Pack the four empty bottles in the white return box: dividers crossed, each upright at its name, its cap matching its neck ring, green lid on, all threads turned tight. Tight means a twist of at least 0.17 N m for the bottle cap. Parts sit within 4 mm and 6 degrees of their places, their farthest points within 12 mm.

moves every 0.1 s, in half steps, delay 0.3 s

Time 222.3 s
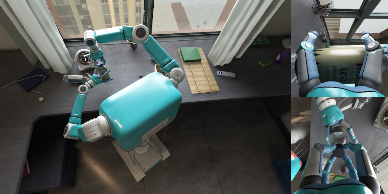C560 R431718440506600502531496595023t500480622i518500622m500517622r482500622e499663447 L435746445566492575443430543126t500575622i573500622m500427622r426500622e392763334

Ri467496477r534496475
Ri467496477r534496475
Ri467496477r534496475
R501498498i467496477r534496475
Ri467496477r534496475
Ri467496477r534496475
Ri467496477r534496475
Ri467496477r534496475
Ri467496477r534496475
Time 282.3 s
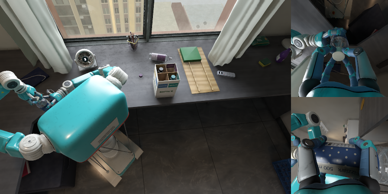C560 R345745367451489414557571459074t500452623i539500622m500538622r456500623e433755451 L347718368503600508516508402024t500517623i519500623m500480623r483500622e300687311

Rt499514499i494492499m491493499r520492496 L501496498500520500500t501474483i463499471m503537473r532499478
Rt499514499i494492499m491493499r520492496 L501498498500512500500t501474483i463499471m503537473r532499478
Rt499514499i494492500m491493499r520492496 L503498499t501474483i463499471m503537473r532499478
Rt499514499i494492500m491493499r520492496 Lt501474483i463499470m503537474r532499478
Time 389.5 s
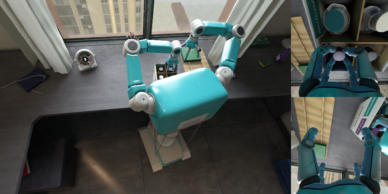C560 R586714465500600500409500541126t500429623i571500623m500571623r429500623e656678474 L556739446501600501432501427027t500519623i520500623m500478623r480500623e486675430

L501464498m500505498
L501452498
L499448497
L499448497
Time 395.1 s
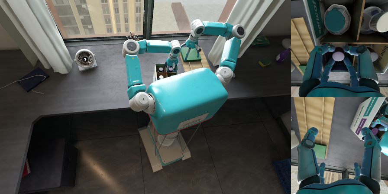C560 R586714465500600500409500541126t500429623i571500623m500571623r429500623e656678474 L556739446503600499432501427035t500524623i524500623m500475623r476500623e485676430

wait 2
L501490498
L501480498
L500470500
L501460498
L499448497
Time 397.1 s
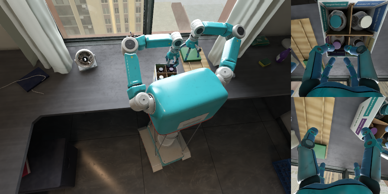C560 R586714465500600500409500541126t500429623i571500623m500571623r429500623e656678474 L554723446503600499432501427036t500525623i525500623m500475623r475500623e484669427

L457496494
L472496496
L488498498499498502500
hold
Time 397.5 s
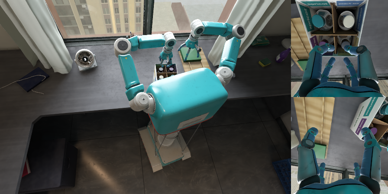C560 R586714465500600500409500541126t500429623i571500623m500571623r429500623e656678474 L542723446501600500432501427036t500525623i525500623m500475623r475500623e473668423

hold
hold
L500504500
L500514500502502501500
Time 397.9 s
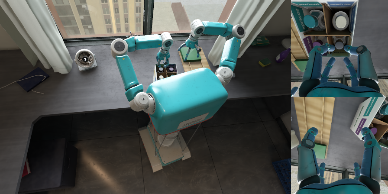C560 R586714465500600500409500541126t500429623i571500623m500571623r429500623e656678474 L538723445500600500433500426036t500525623i525500623m500475623r475500623e470668422

L501528498
L500536496503502499500
L499534497
L499526497502500501500
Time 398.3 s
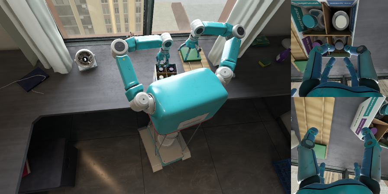C560 R586714465500600500409500541126t500429623i571500623m500571623r429500623e656678474 L538725446499600500432500426036t500525623i525500623m500475623r475500623e470669422

L501520498
L503514499
hold
hold
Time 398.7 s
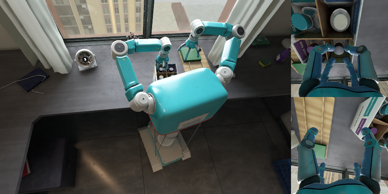C560 R586714465500600500409500541126t500429623i571500623m500571623r429500623e656678474 L538732445499600502432501427036t500525623i525500623m500475623r475500623e469673423

L499498497
hold
hold
L500500500
L501504498
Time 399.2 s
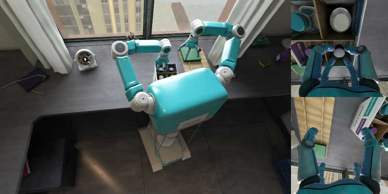C560 R586714465500600500409500541126t500429623i571500623m500571623r429500623e656678474 L538735445499600502432501427036t500525623i525500623m500475623r475500623e470674424

L503506499
L502504501
L500504500
L501504498
L501502498
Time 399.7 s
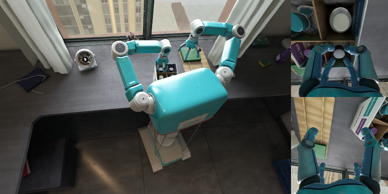C560 R586714465500600500409500541126t500429623i571500623m500571623r429500623e656678474 L538736445499600502432501427036t500525623i525500623m500475623r475500623e470675424

hold
hold
Lt500495500i496500500m500504500r504500500
Li495500500m500505500
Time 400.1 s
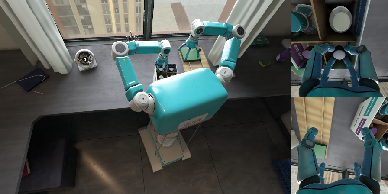C560 R586714465500600500409500541126t500429623i571500623m500571623r429500623e656678474 L538737446499600502432501427036t500525623i525500623m500475623r475500623e470676425

Lt500495500i495500500r504500500
Lt500494500i495500500m500505500r505500500
Lt500499500i499500500m500501500
Lm500500499r505500500
Lt500495497i494500497m500506497r504500498
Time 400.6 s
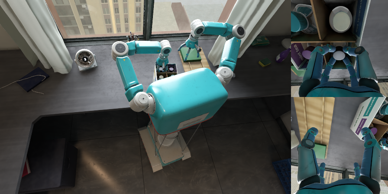C560 R586714465500600500409500541126t500429623i571500623m500571623r429500623e656678474 L538737446499600502432501427029t500520624i521500624m500478623r479500623e470676425

Lt500493497i491500496m500508497r505500497
Lt500494498i492500497m500507498r503500498
L501498498i494500498r504500498
hold
hold
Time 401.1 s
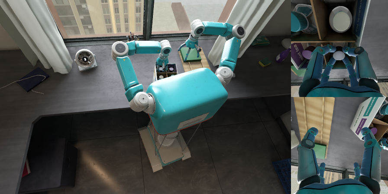C560 R586714465500600500409500541126t500429623i571500623m500571623r429500623e656678474 L538737446499600502432501427027t500519623i521500623m500479623r481500623e470675424

hold
hold
L501488498
L501478498
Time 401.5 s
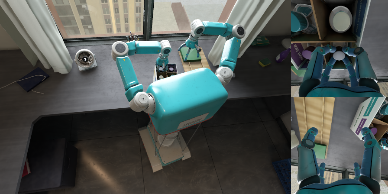C560 R586714465500600500409500541126t500429623i571500623m500571623r429500623e656678474 L538737446499600502432501427027t500519624i521500623m500479623r481500623e470676425

L501462498i493500498r505500498
L499450497
L499444497
L501446498e504470489
L501458498e505476491
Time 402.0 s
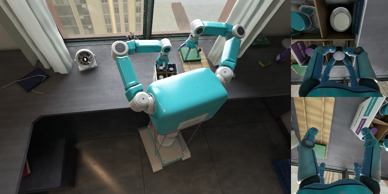C560 R586714465500600500409500541126t500429623i571500623m500571623r429500623e656678474 L538733446499600502432501427027t500519624i521500623m500479623r481500623e470674424

L501472498i493500497m501507498e503486495
L501486498r506500498
Li492500497
Lt500494498m501508497
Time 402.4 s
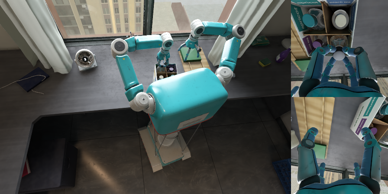C560 R586714465500600500409500541126t500429623i571500623m500571623r429500623e656678474 L538723446499600502432501427027t500519624i520500624m500479623r481500623e470668422

hold
hold
hold
L501504498
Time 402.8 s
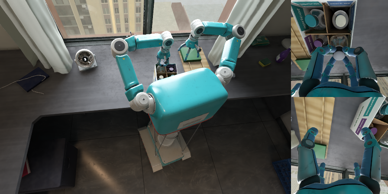C560 R586714465500600500409500541126t500429623i571500623m500571623r429500623e656678474 L538721446499600502432501427026t500519624i520500623m500479623r481500623e470667421

L501514498499500502500
L501528498501500503500
L501538498501500503500
L499540497
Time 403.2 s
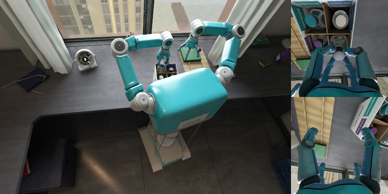C560 R586714465500600500409500541126t500429623i571500623m500571623r429500623e656678474 L538722446499600502432501427026t500519624i520500623m500479623r481500623e470667421

L499538497
L501528498
L501520498
L501516498502500501500
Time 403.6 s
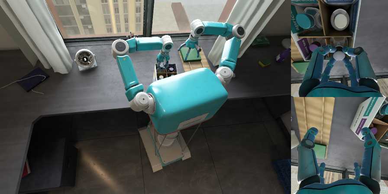C560 R586714465500600500409500541126t500429623i571500623m500571623r429500623e656678474 L538729446497600502432499427026t500519624i520500623m500479623r481500623e471671423

L501512498
L501508498
L501504498
L501502498
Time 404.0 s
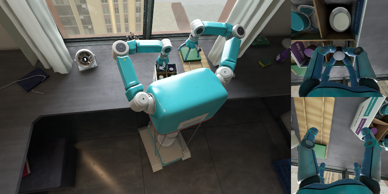C560 R586714465500600500409500541126t500429623i571500623m500571623r429500623e656678474 L538735446497600502432500427026t500519624i520500623m500479623r481500623e471674424

hold
L500500500
L500500500
hold
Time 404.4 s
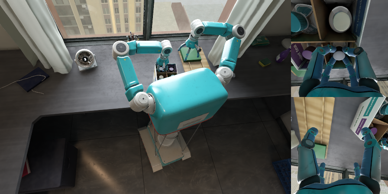C560 R586714465500600500409500541126t500429623i571500623m500571623r429500623e656678474 L538737446497600502432500427026t500519624i520500623m500479623r481500623e471675425

hold
Lt500497499i496500499m500504499r503500499
Lt500499500i499500500m500501500r501500500
L499500497t500502500i502500500m500498500r498500500
Lt500503500i503500500m500497500r497500500
Lt500504500i504500500m500496500r496500500
L501498498t500506500i504500500m500495500r495500500
Lt500504500i502500500m500498500r497500500
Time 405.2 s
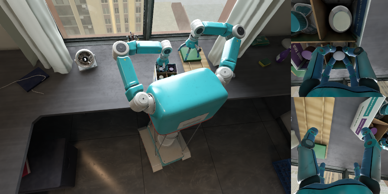C560 R586714465500600500409500541126t500429623i571500623m500571623r429500623e656678474 L538737446497600502432500427028t500520624i521500624m500478624r480500623e471675425

Lt500502499
Lt500500499m500501500
hold
hold
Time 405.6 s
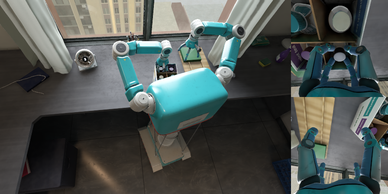C560 R586714465500600500409500541126t500429623i571500623m500571623r429500623e656678474 L538737446497600502432500427038t500526624i525500624m500474624r475500623e471675425

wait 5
L501490498
L501480498
L501470498
L501460498e502476492
L501448498e500470488
L501442498e502470488
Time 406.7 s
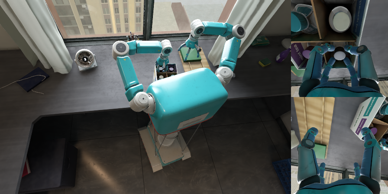C560 R586714465500600500409500541126t500429623i571500623m500571623r429500623e656678474 L538736446497600502432500427037t500525623i525500624m500475623r475500623e471674425

L501452498
L501468498
L501484498
hold
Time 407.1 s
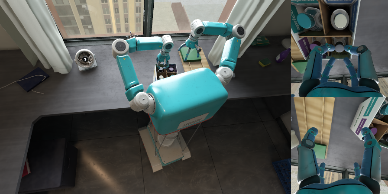C560 R586714465500600500409500541126t500429623i571500623m500571623r429500623e656678474 L538726446497600502432500427037t500525623i525500624m500475623r475500623e471669422

hold
L505498498
L514500499
L530500501498500499500
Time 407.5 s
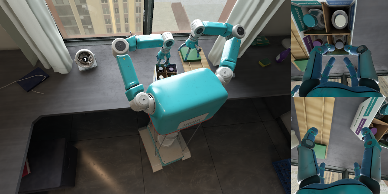C560 R586714465500600500409500541126t500429623i571500623m500571623r429500623e656678474 L538722446497600502432500427037t500525623i525500624m500475623r475500623e471667422

L543500501
L552502502499500497500
L555502501499500497500
L552502502499500497500
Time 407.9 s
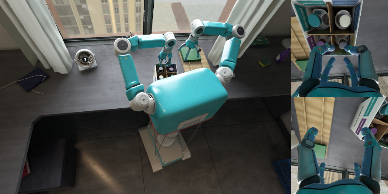C560 R586714465500600500409500541126t500429623i571500623m500571623r429500623e656678474 L543722446498600501432499427037t500525623i525500624m500475623r475500623e474667423

L546502503499500497500
L534500501498500499500
L521498500498500499500
L510498499
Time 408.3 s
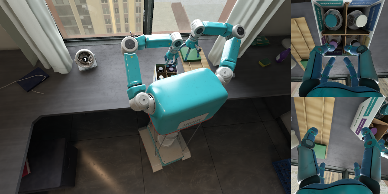C560 R586714465500600500409500541126t500429623i571500623m500571623r429500623e656678474 L554723446499600501432500427037t500525623i525500624m500475623r475500623e484668426

hold
hold
hold
L500504500
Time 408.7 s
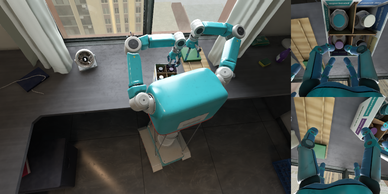C560 R586714465500600500409500541126t500429623i571500623m500571623r429500623e656678474 L558723447500600500432500427037t500525623i525500624m500475623r475500623e489669427

L500514500502500501500
L499526497e503502502
L499532497501498503500e503508504
L501530498e503514506
L501526498
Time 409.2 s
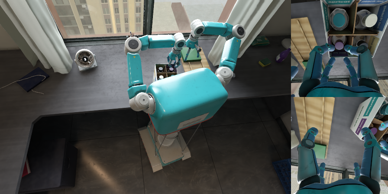C560 R586714465500600500409500541126t500429623i571500623m500571623r429500623e656678474 L558726447500600500432500427037t500525623i525500624m500475623r475500623e489670428

L500518500
L501514498
L501508498
hold
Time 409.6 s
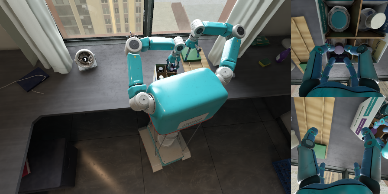C560 R586714465500600500409500541126t500429623i571500623m500571623r429500623e656678474 L558733447499600500432499426037t500525623i525500624m500475623r475500623e489672429

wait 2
L501498498
L501500498
L499502497
L498504499
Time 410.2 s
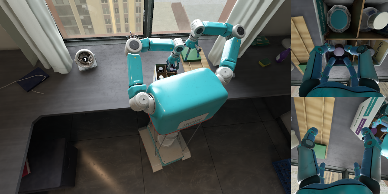C560 R586714465500600500409500541126t500429623i571500623m500571623r429500623e656678474 L558734447499600500432499426037t500525623i525500624m500475623r475500623e489673429

L498502499501500498500
L497502498
L497502498
L497502498501500498500
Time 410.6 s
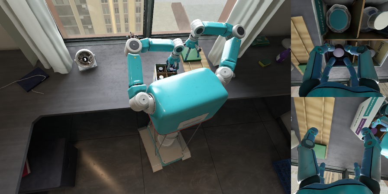C560 R586714465500600500409500541126t500429623i571500623m500571623r429500623e656678474 L558735447499600500432499426037t500525623i525500624m500475623r475500623e489673429

L497502498
L497504496501500498500
L497504496
L497504496
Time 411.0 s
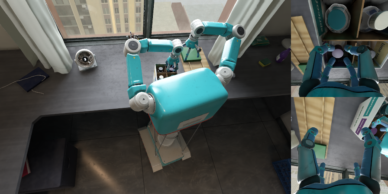C560 R586714465500600500409500541126t500429623i571500623m500571623r429500623e656678474 L557736447500600501432501426037t500525623i525500624m500475623r475500623e487674429

L499504497
L501504498
hold
L501500498
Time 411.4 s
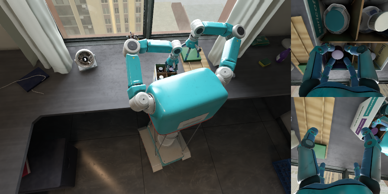C560 R586714465500600500409500541126t500429623i571500623m500571623r429500623e656678474 L556738447501600501432501426037t500525623i525500624m500475623r475500623e486675429

hold
hold
hold
Lt500495500i494500500m500506500r505500500
hold
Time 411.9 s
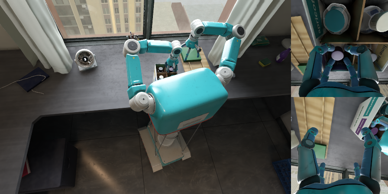C560 R586714465500600500409500541126t500429623i571500623m500571623r429500623e656678474 L556739447501600501432501426037t500525623i525500624m500475623r475500623e486675430

L501496498501500498500t500495500i493500499m500506499r505500500
Lt500495500i500500499m500500499r505500500
Lt500498500i498500499m500501499r501500500
Lt500497498i492500497m500508497r506500497
Lt500497498i491500497m500509497r506500497
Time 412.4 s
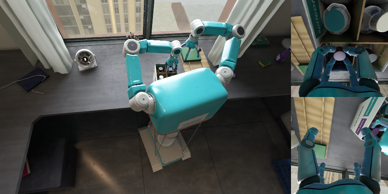C560 R586714465500600500409500541126t500429623i571500623m500571623r429500623e656678474 L556739447501600501432502426028t500521623i520500624m500479624r479500624e486675429

Li493500498m500507498
Lt500497499r505500498
hold
hold
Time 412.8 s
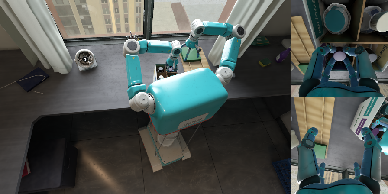C560 R586714465500600500409500541126t500429623i571500623m500571623r429500623e656678474 L556738447501600501432502426026t500520623i520500623m500480623r480500623e486675429

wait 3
L501490498r506500498
L499482497
L499466497i493500497
L501454498t500496498m500507497
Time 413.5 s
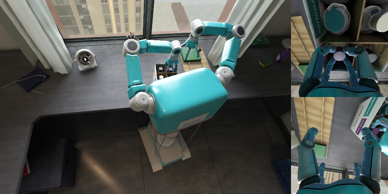C560 R586714465500600500409500541126t500429623i571500623m500571623r429500623e656678474 L556738446501600501432502426027t500520623i520500624m500480623r480500623e486675429

L501448498
L501450498r507500497
L500462500i493500497
L500476500
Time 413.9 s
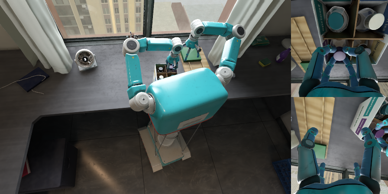C560 R586714465500600500409500541126t500429623i571500623m500571623r429500623e656678474 L556731446501600501432502426026t500520623i520500623m500480623r480500623e486672428

L501486498
hold
hold
hold
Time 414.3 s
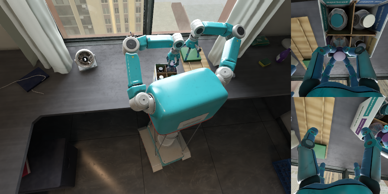C560 R586714465500600500409500541126t500429623i571500623m500571623r429500623e656678474 L556724447501600502432502426026t500520623i520500623m500480623r480500623e486669427

L501508498
L501520498
L499534497e500512504
L498544499
L500540500
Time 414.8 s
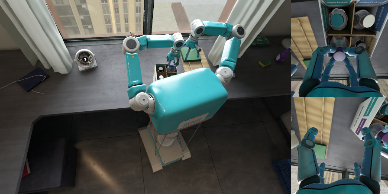C560 R586714465500600500409500541126t500429623i571500623m500571623r429500623e656678474 L556725446501600502432502426026t500520623i520500623m500480623r480500623e486669427

L501532498
L501522498
L501516498
L501508498
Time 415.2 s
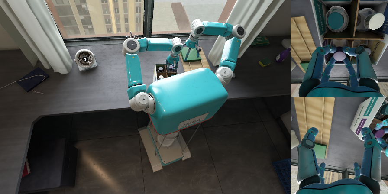C560 R586714465500600500409500541126t500429623i571500623m500571623r429500623e656678474 L556733447501600501432502426026t500520623i520500623m500480623r480500623e486673428

L501504498
L501502498
L501502498
hold
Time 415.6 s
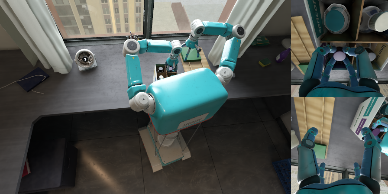C560 R586714465500600500409500541126t500429623i571500623m500571623r429500623e656678474 L556738447501600501432502426026t500520623i520500623m500480623r480500623e486675429

L501500498
hold
hold
hold
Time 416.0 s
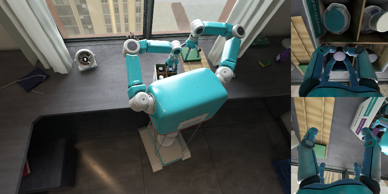C560 R586714465500600500409500541126t500429623i571500623m500571623r429500623e656678474 L556739447502600501432502426026t500520623i520500623m500480623r480500623e486675429

hold
L499498497
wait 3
L500500500t500498499i496500499m500504499r504500499
Lt500501500i499500500m500501500r501500500
Lt500502500i502500500m500498500r498500500
Lt500503500i503500500m500497500r497500500
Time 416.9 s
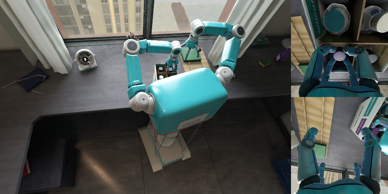C560 R586714465500600500409500541126t500429623i571500623m500571623r429500623e656678474 L556739446502600502432502426026t500520623i520500623m500480623r480500623e486676429

Lt500503500i503500500m500497500r496500500
Lm500497500r497500500
Li503500500
hold
hold
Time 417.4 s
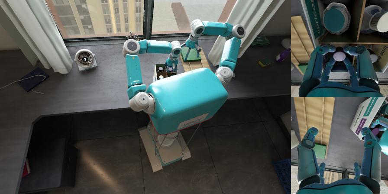C560 R586714465500600500409500541126t500429623i571500623m500571623r429500623e656678474 L556739447502600501432502426032t500523623i522500624m500477623r477500623e486676430

hold
hold
Lr498500500
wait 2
L501490498
L501480498
L501468498
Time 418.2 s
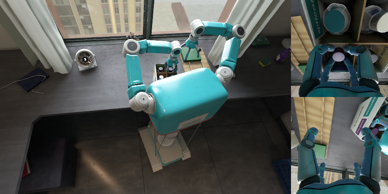C560 R586714465500600500409500541126t500429623i571500623m500571623r429500623e656678474 L556739447501600501432502426035t500524623i525500623m500475623r476500623e486676430

L501460498t500501500
L501448498r500500501
L501442498
L501452498r501500500
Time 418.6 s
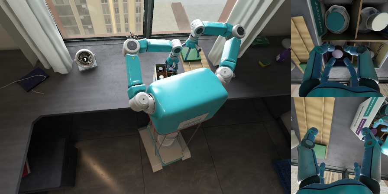C560 R586714465500600500409500541126t500429623i571500623m500571623r429500623e656678474 L556735447502600502432502426035t500524623i525500624m500475623r475500623e486674429

L501470498
L501484498
hold
hold
